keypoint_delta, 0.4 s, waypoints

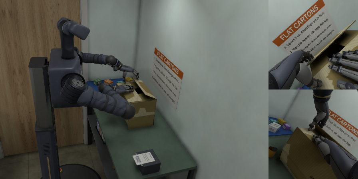R -12 971 1568, 31 91 28, 68 -42 60, 28, tips 54 103 77, 26 140 100, 4 153 102, -18 144 97, -40 120 89. L 47 893 1684, 29 95 4, -94 30 -14, 81, tips 15 1 125, 21 -95 125, 4 -95 126, -12 -96 121, -27 -95 107. Base. Camera 1153, 4 50 87, 100 -8 0

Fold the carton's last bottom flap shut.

R494493499496502495502499501t502501498i500502498m500500500r500500500l500502497 L517516504458491492457528493t500500500i500503501m500500500r500500500l500499500
